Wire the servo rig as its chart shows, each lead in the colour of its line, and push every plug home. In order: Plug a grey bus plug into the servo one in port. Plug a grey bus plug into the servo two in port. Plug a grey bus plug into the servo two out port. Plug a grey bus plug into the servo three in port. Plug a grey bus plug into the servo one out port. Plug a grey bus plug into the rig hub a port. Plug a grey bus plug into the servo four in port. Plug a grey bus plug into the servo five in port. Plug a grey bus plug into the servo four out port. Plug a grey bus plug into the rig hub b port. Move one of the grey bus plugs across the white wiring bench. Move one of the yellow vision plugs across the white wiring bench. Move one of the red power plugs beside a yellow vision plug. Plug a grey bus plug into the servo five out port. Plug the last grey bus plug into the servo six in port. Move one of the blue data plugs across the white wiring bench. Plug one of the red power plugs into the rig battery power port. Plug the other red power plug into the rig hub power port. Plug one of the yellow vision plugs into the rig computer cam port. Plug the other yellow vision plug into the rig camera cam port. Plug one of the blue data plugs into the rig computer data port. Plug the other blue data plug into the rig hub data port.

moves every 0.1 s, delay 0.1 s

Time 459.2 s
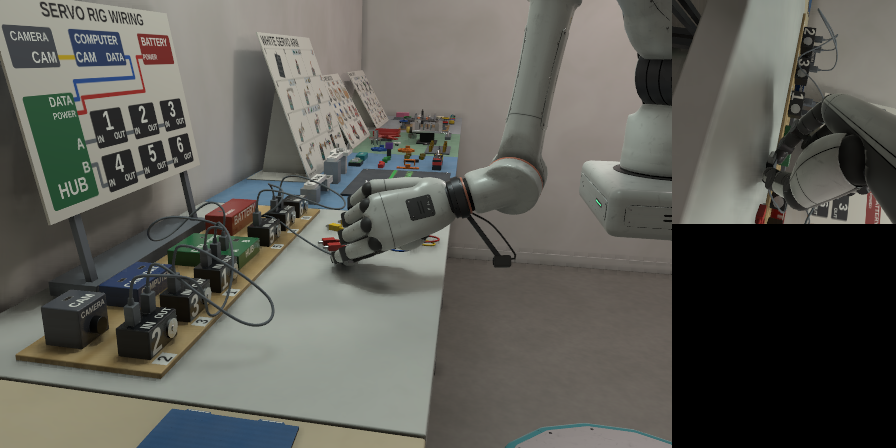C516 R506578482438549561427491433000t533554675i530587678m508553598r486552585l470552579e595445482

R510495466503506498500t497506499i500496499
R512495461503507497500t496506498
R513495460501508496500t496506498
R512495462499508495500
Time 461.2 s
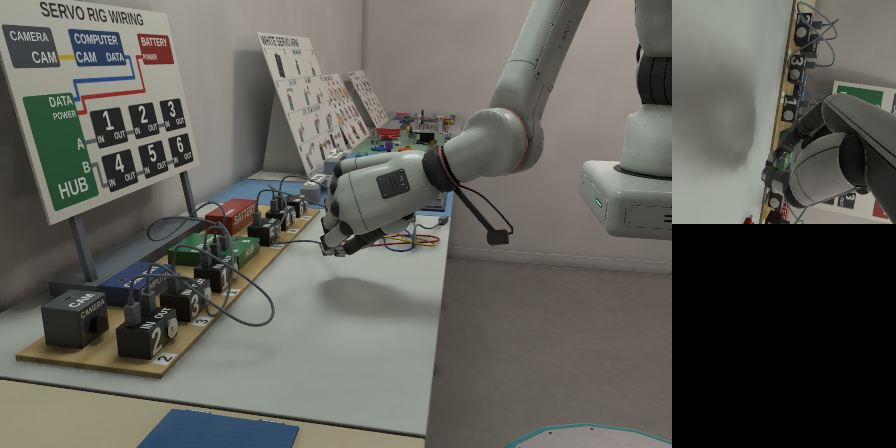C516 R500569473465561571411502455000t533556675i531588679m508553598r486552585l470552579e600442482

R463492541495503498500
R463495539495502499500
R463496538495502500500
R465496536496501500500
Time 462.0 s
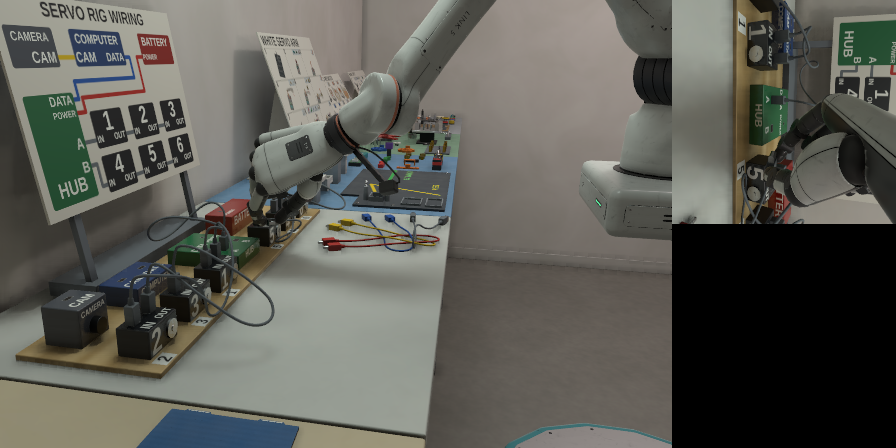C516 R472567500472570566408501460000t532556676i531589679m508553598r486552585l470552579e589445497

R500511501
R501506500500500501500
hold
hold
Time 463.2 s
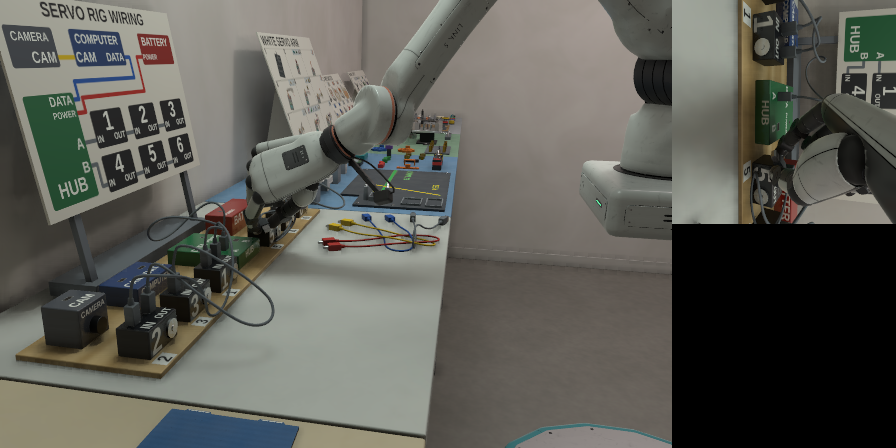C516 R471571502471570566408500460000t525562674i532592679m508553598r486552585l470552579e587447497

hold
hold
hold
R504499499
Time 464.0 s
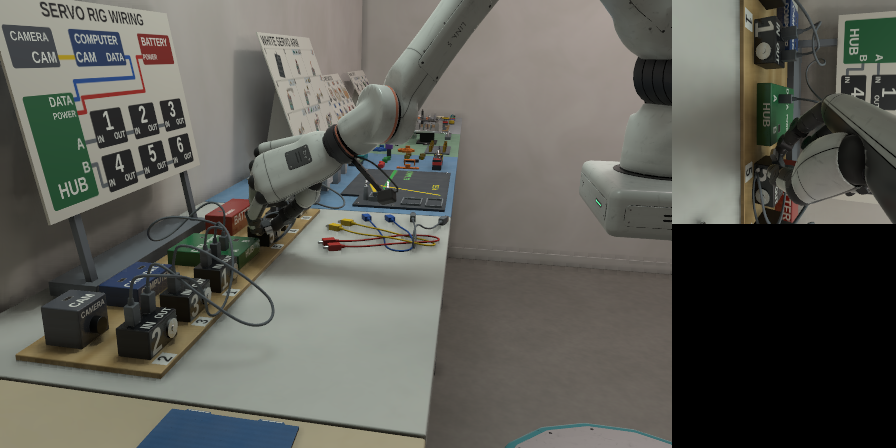C516 R473571500472572564409500460000t529561674i532592679m508553598r486552585l470552579e588446498

R501501501491500497500
R501502502492500496500
R501502503492500496500
R500503503492500497500
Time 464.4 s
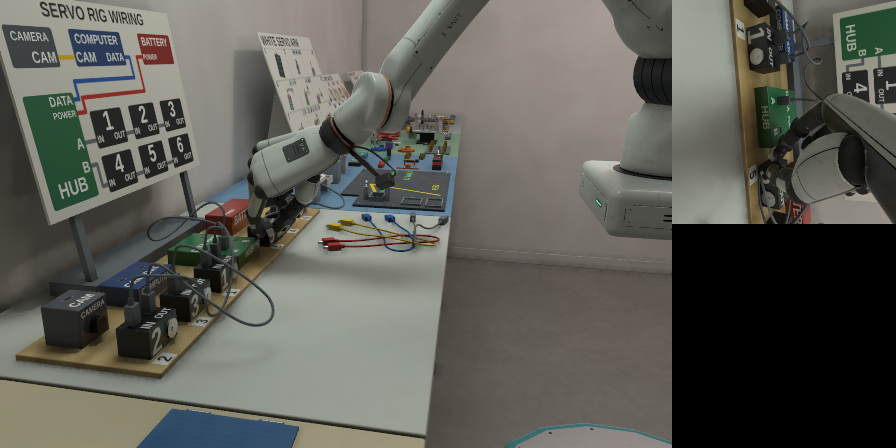C516 R473572500476580555409501459000t528561674i532592679m508553598r486552585l470552579e588444501

R500503504492500497500
R500504505491500497500t503516494
R499504506491500496500t502515494
R499505506492500496500
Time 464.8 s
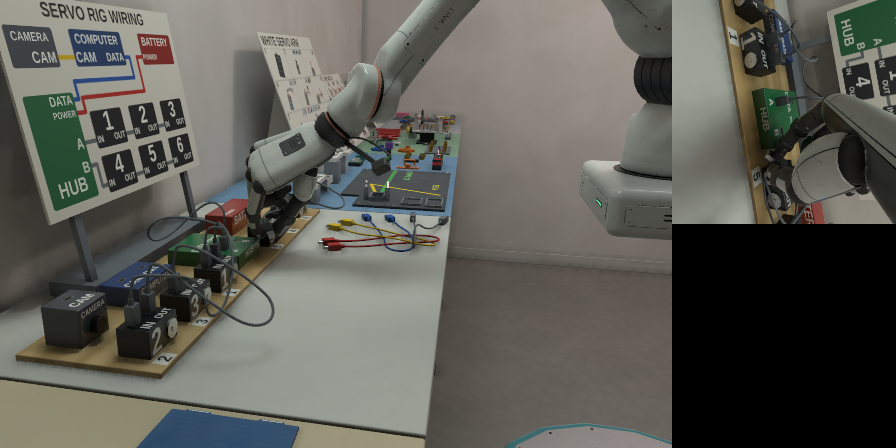C516 R473573501480587544409500460000t529561674i532592679m508553598r486552585l470552579e588444505

R499504506493500497500t501516494
R499504505495500498500
hold
hold
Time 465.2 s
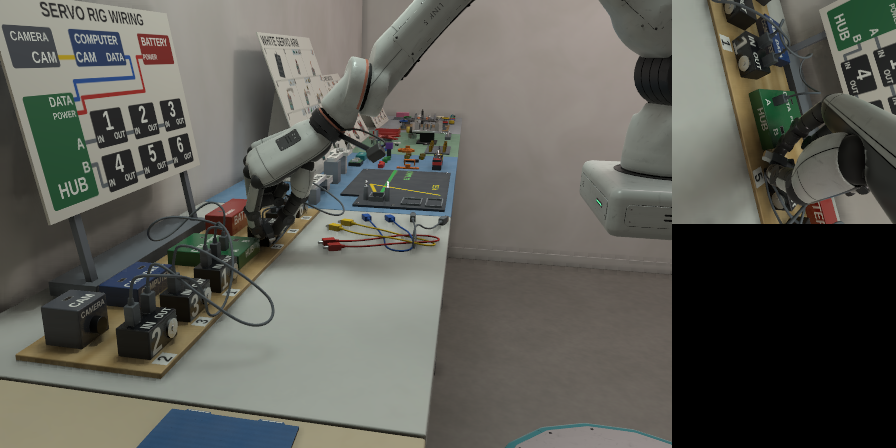C516 R472574501483592536409500459000t529561674i532592679m508553598r486552585l470552579e588444507

hold
R502499497501500500500
R505495493503499501500
R505492492505496503500
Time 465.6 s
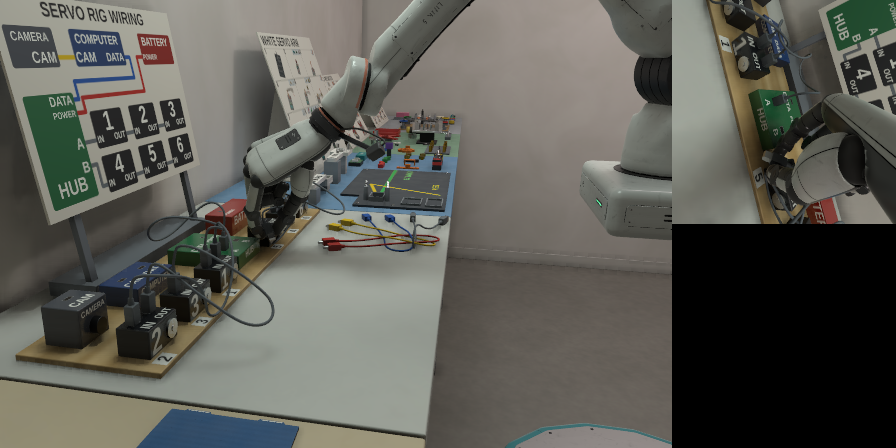C516 R473573501483591538409500459000t528561675i532592679m508553598r486552585l470552579e589443506

R505488493507493504500
R505486496508491506500
R504486499508491507500
R504487500506491507500
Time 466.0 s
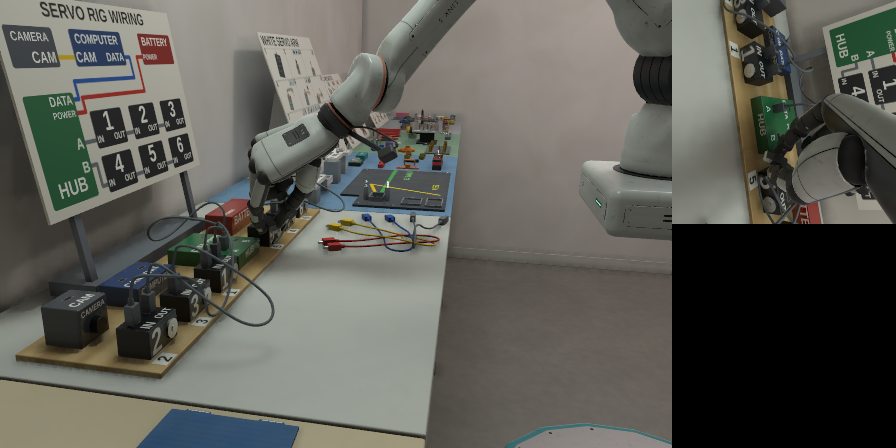C516 R474568499472585544413498450000t528561675i532592679m508553598r486552585l470552579e593440505

R503487500505491507500
R503487501504491506500
R503486501502490506500
R503487501500489506500
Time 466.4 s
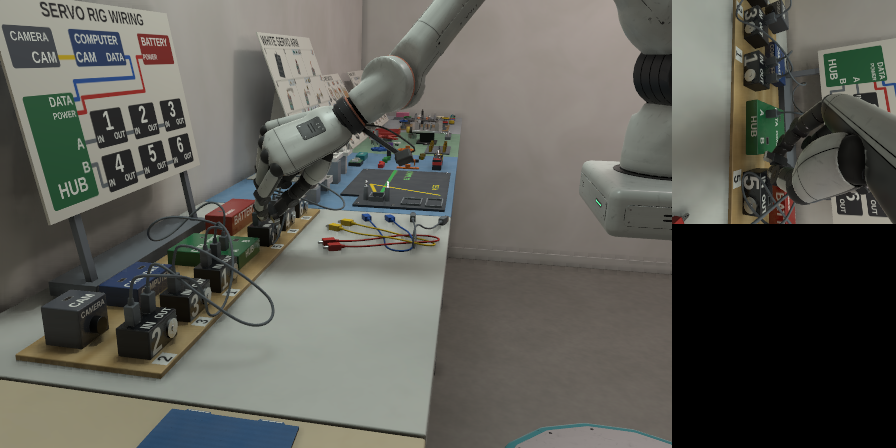C516 R474562498457578545422493438000t528561675i532592679m508553598r486552585l470552579e597436507

R502488501499488505500
R498491501499488504500
R493495501498488503500
R490498500497488502500
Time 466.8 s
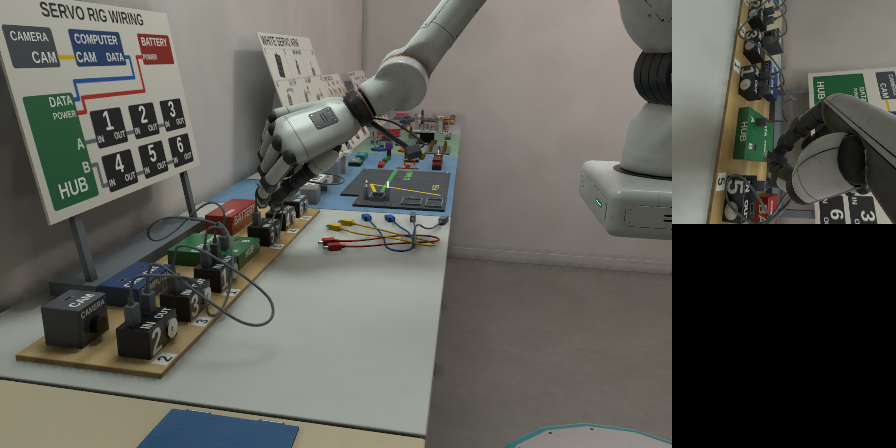C516 R473558497444575536435487425000t528561675i532592679m508553598r486552585l470552579e597435511

R488499500497487501500
R487499500497487500500
R487499500498486498500
R486498499499485497500
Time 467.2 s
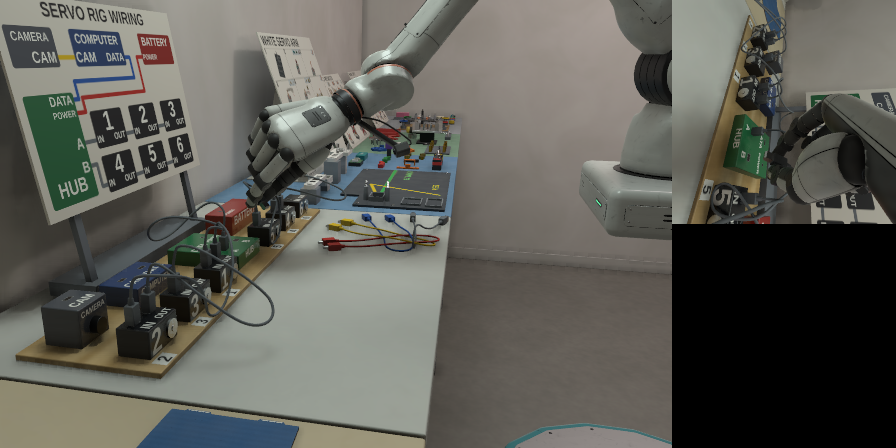C516 R468558496438575524449484416000t528561675i532592679m508553598r486552585l470552579e594438514

R486498499501485496500
R485499499503485495500
R486498499505487495500
R489499498506489496500
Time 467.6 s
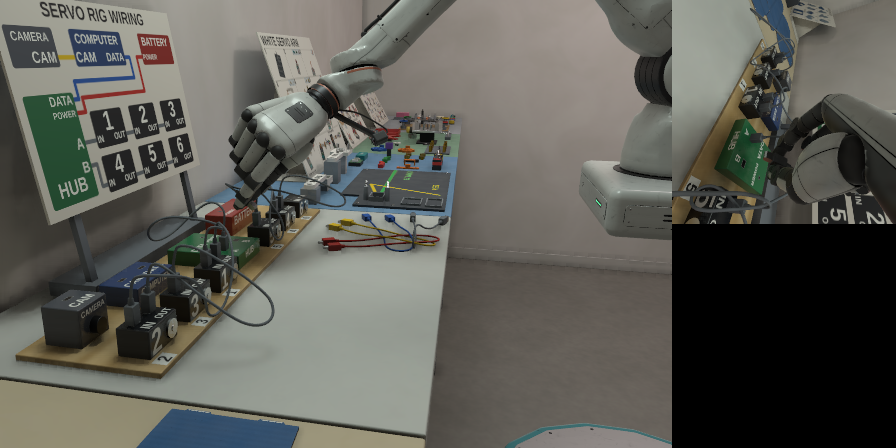C516 R461558494440579511471491405000t528561675i532592679m508553598r486552585l470552579e587444518

R493504498505492497500
R495512499504495497500
R497517499
R500519499
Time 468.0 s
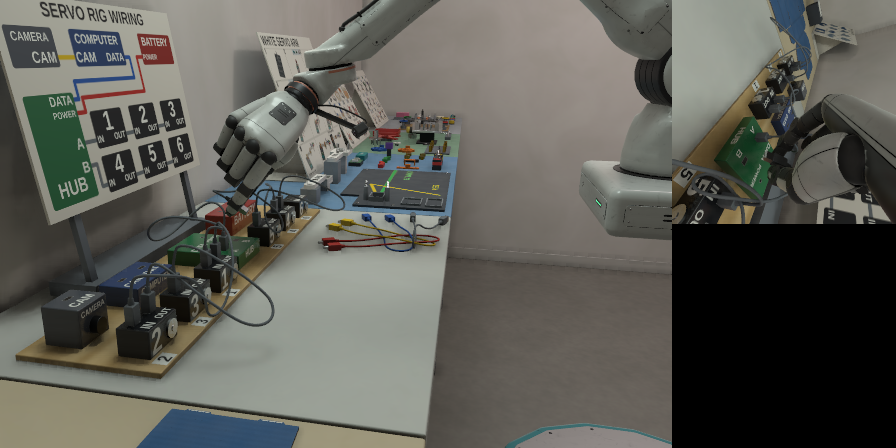C516 R457562493443581511481500402000t528561675i532592679m508553598r486552585l470552579e582450518

R501513500500500501500
R501505501
hold
hold
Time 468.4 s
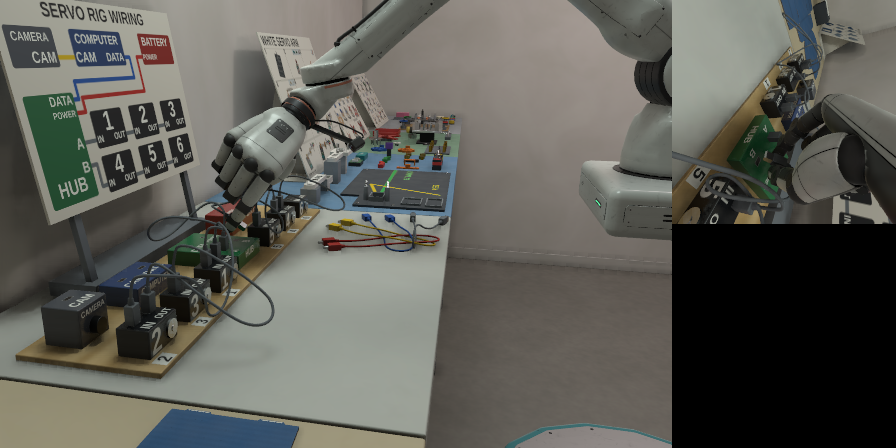C516 R457567493442581511481500402000t527561675i532592679m508553598r486552585l470552579e581451518

hold
R500498501498504503500
R499497501497508506500
R498497501499511508500
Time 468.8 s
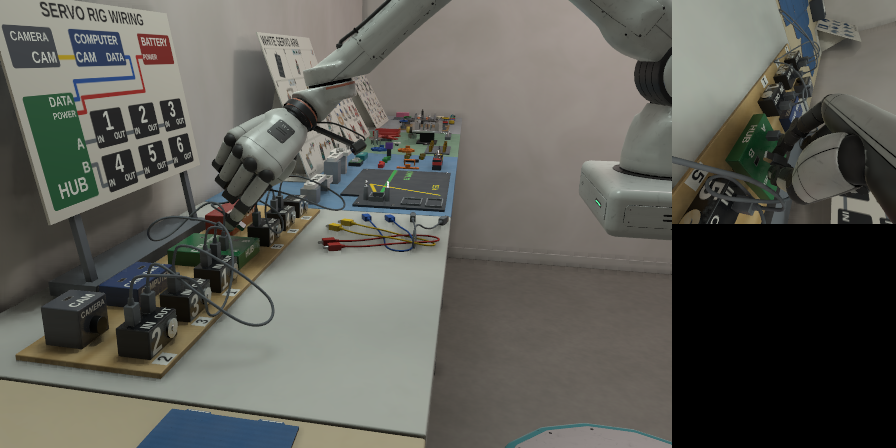C516 R457566493440579512475496403000t527561675i532592679m508553598r486552585l470552579e581450517

R497496501500512508500
R497497501501513507500
R497497501503513506500
R497497500504512504500
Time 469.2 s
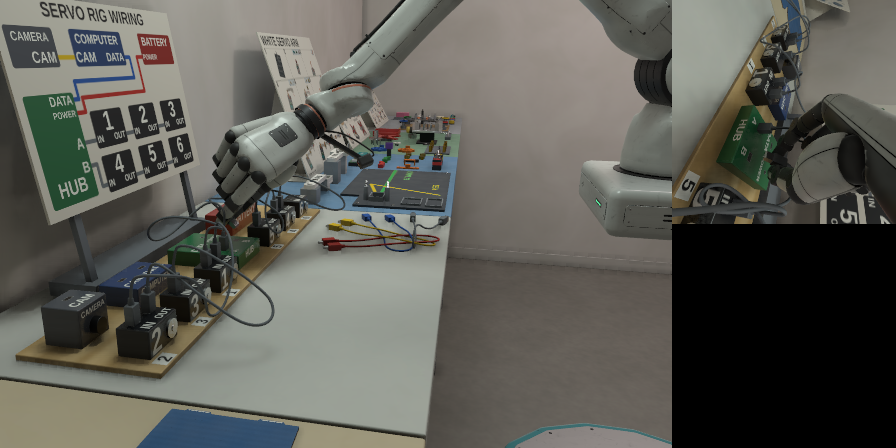C516 R454565494436572525457494410000t527561675i532592679m508553598r486552585l470552579e583448513

R496496500504511502500
R495496501504511501500
R495495500503510499500
R494495501502509498500
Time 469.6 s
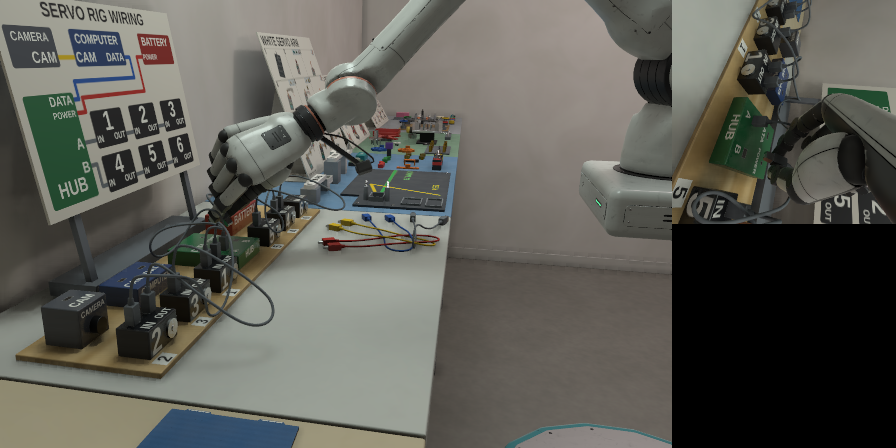C516 R452564495441571539443498418000t527561675i532592679m508553598r486552585l470552579e584448508

R494495501501509498500
R495495501499508497500
R495495501498506497500
R495496502497506498500
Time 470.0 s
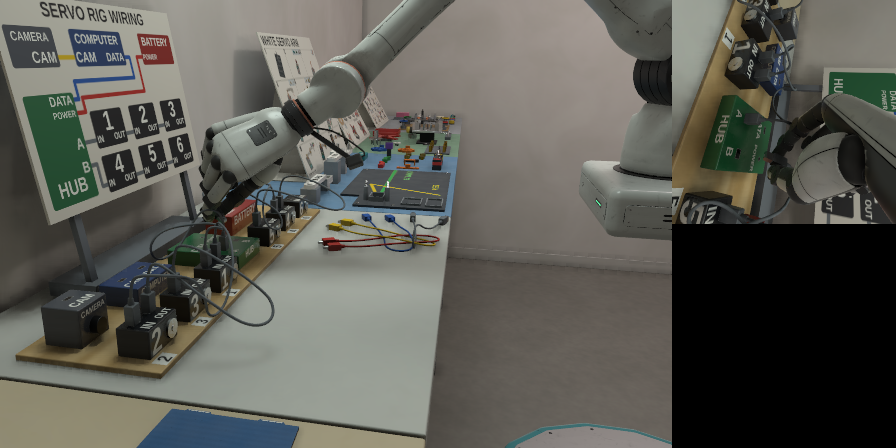C516 R450563495449574545434500425000t527561675i532592679m508553598r486552585l470552579e583449506

R497499504497508501500
R499501506499509504500
R499503507500510505500
R499504507502512505500
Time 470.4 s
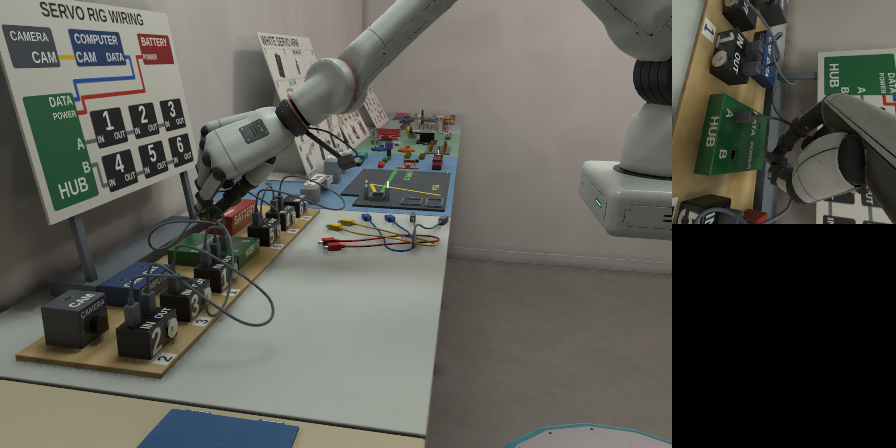C516 R448564497453574549424495435000t527561675i532592679m508553598r486552585l470552579e582451505

R499504507503514505500
R499505507504515504500
R498505508505516503500
R497505508506517502500
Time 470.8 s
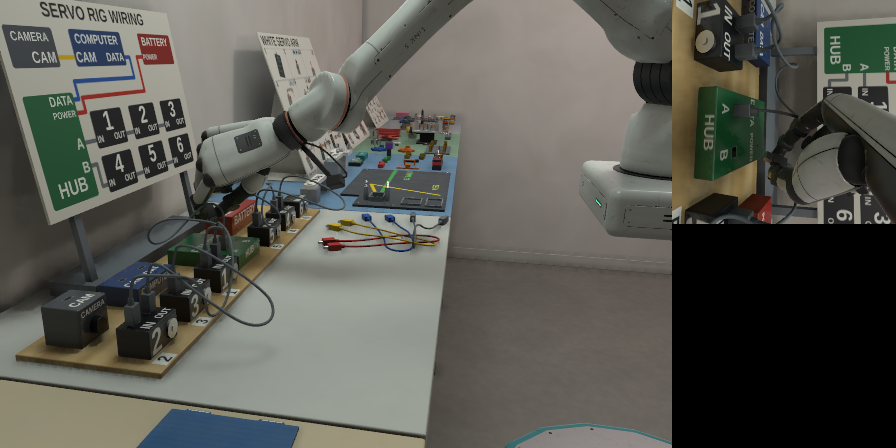C516 R448566501460570560413493450000t527561675i532592679m508553598r486552585l470552579e580454501

R497504508505518500500
R497504507504518498500
R496503507502517498500
R497502506501515498500
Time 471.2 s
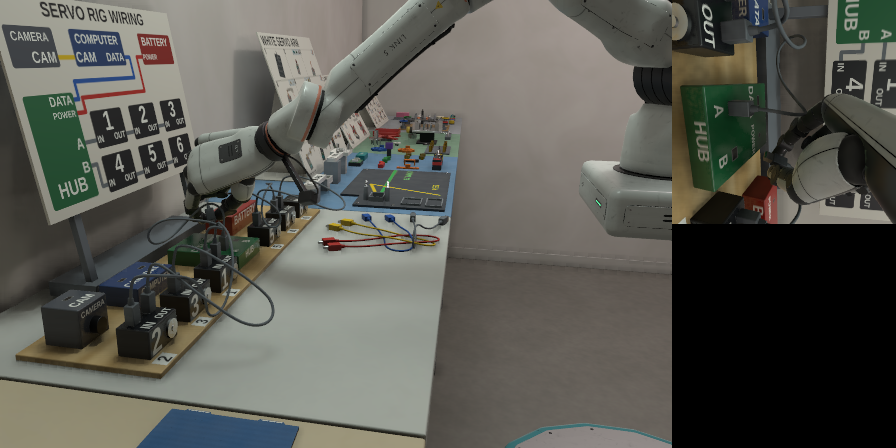C516 R447569505482567572403498478000t527561675i532592679m508553598r486552585l470552579e574466494

R498500506500511498500
R499499503500506498500
hold
hold
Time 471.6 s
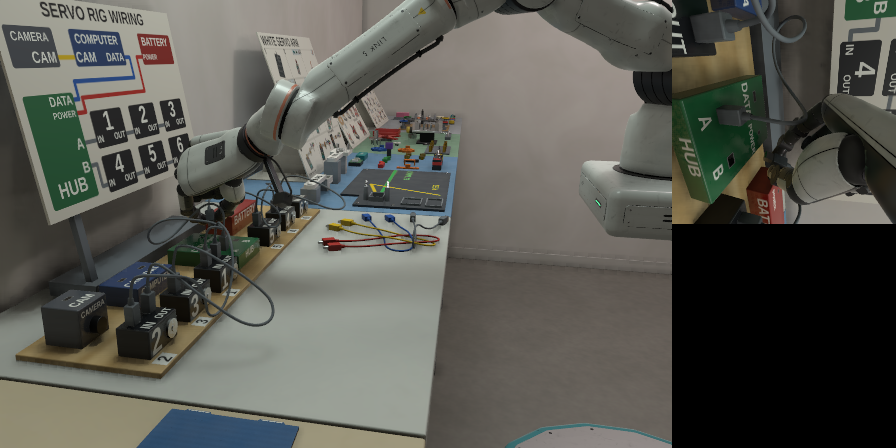C516 R447569506492568573401501488000t527561675i532592679m508553598r486552585l470552579e572472493

hold
R501499501
R501500501
R501503500502500501500
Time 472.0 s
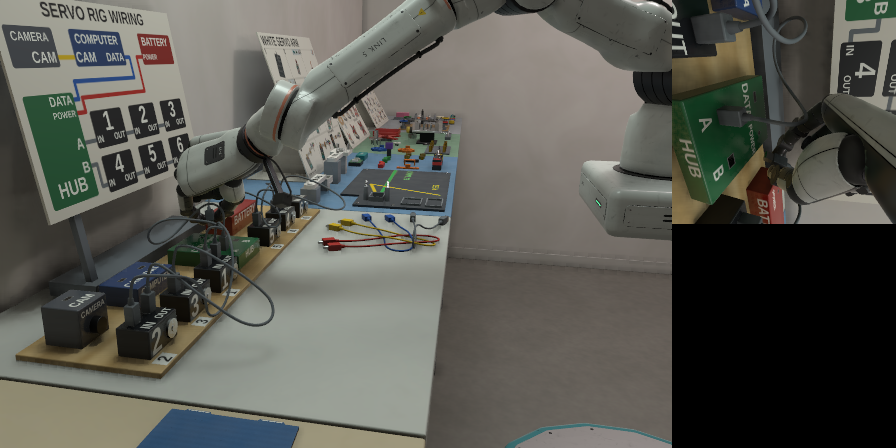C516 R447569506492567573401500488000t527561675i532592679m508553598r486552585l470552579e572472493

R501506498503500501500
R501509497503500500500
R501508498503500500500
R501504498
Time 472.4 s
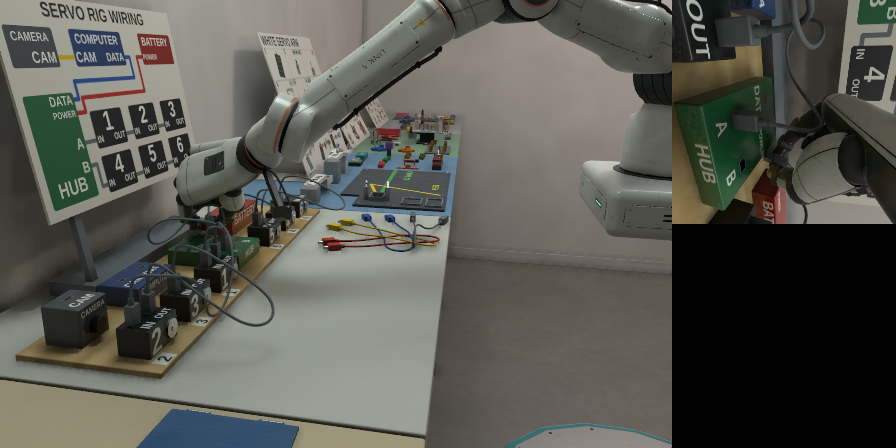C516 R447573505492564576401501488000t527561675i532592679m508553598r486552585l470552579e571476491

R500500497499500500500
R500497498495500500500
R500495498493500500500
R500493498491500499500
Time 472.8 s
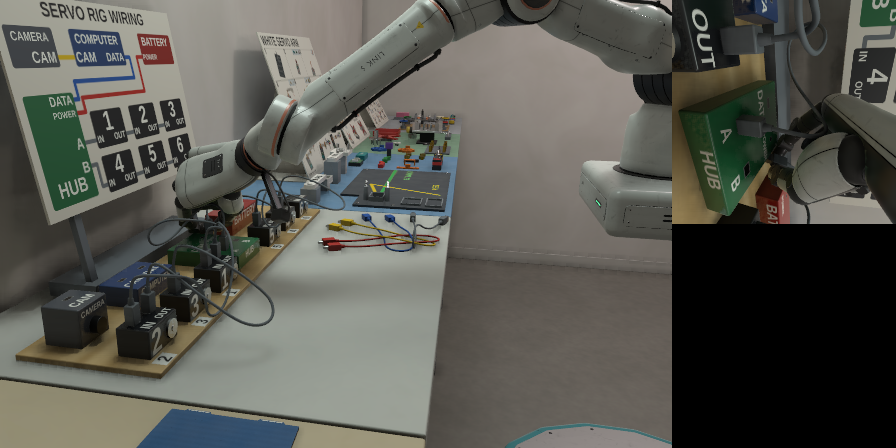C516 R446573504492568573401500489000t527561675i532592679m508553598r486552585l470552579e571475492

R500493498489499499500
R500494498487499499500
R500495499488500499500
R500496500490501499500
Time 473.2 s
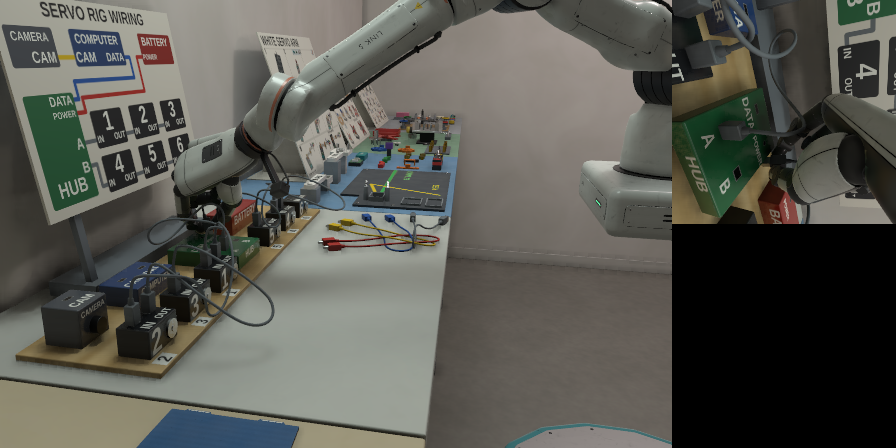C516 R446572503493578563401501488000t525562674i532592679m508553598r486552585l470552579e572471494

R501497500492500500500
hold
R501499500498500500500
hold
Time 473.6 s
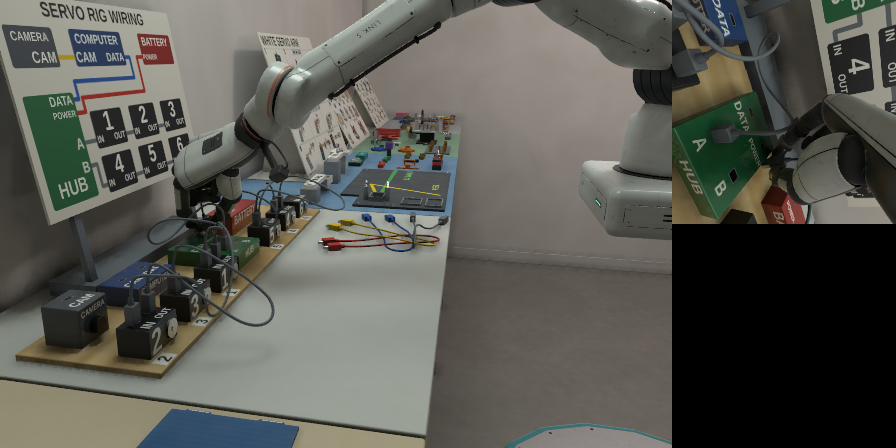C516 R446572503493583556401500488000t525562674i532592679m508553598r486552585l470552579e572468497

hold
R501498499
R503492500501497500500
R504486500502494500500
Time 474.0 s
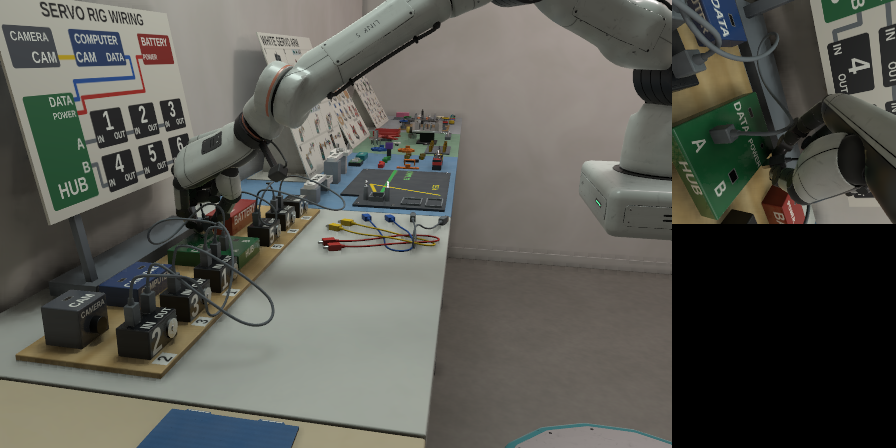C516 R446571503493583556401501486000t525562674i532592679m508553598r486552585l470552579e573467497

R506481498501490501500
R507481497501487501500
R507487498503488503500
R507495497505491506500
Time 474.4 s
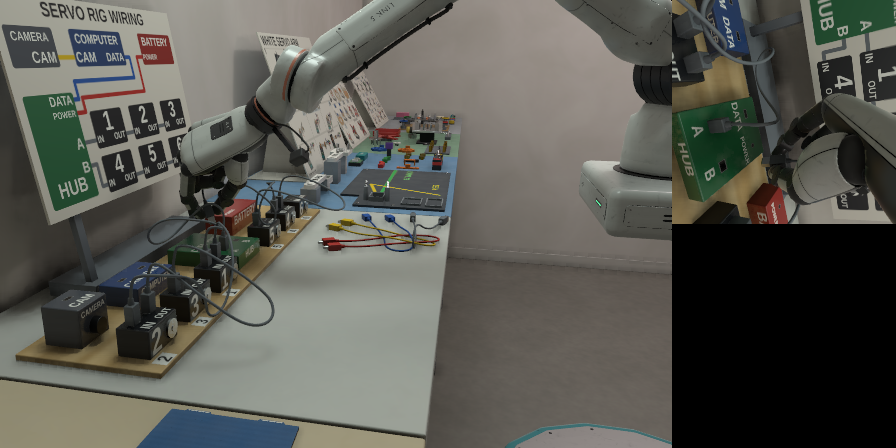C516 R447563501481580557405499470000t526562674i532592679m508553598r486552585l470552579e578458499

R508501496506492507500
R507500496505491507500
R507500497503491507500
R506500498502490506500
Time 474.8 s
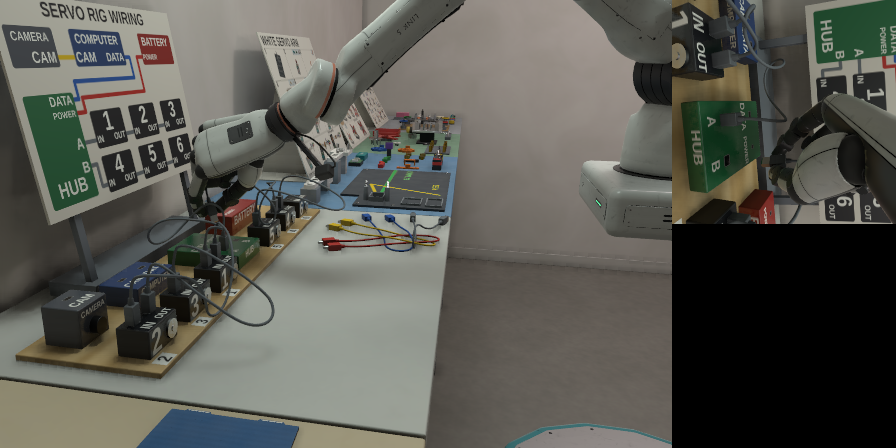C516 R449563499467574559409492459000t526562674i532592679m508553598r486552585l470552579e580455499

R506501498500489505500
R506500499499489504500
R505499500498489503500
R504499500497489502500
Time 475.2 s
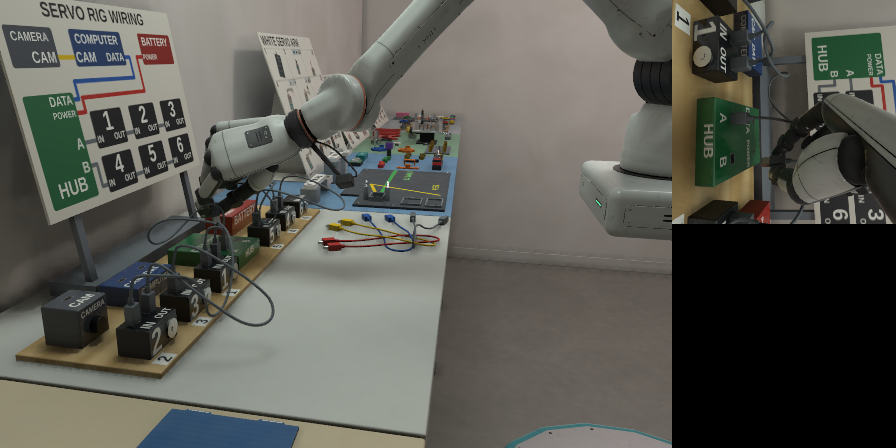C516 R450563497451571551419485443000t526562674i532592679m508553598r486552585l470552579e583450503

R504499500496490501500
R504499500496490500500
R504498500497489499500
R503498500497489498500
